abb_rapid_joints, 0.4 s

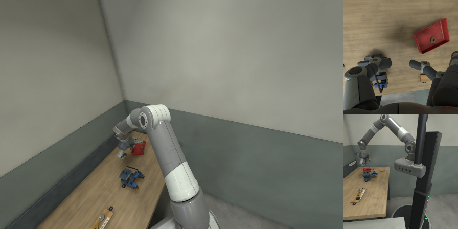R joints 2 46 21 88 -37 47 74, 704 138 171, 16 2 -99, 54 -84 7, 41, tips 0 -34 158, 30 125 157, 0 31 160, -30 125 157. Torso joints 898. Base. Camera 18 115 936, 73 -39 -56, -47 -88 0
MoveAbsJ [2.3,46.4,21.2,88.5,-37.3,46.9,74.2], vmax, fine, tool0;
g_MoveTo 41.1;
Set_thumb [0.0,-33.7,158.1];
Set_index [30.3,124.7,156.8];
Set_middle [0.0,30.7,160.4];
Set_ring [-30.3,124.7,156.9];
Set_torso [898.1];
Set_base [0.0,0.0,0.0];

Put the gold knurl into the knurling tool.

MoveAbsJ [-4.0,40.5,21.4,97.7,-36.1,45.6,89.7], vmax, fine, tool0;
g_MoveTo 41.2;
Set_thumb [0.0,-34.4,158.2];
Set_index [30.3,124.8,156.7];
Set_middle [0.0,30.8,160.3];
Set_ring [-30.3,124.6,157.0];
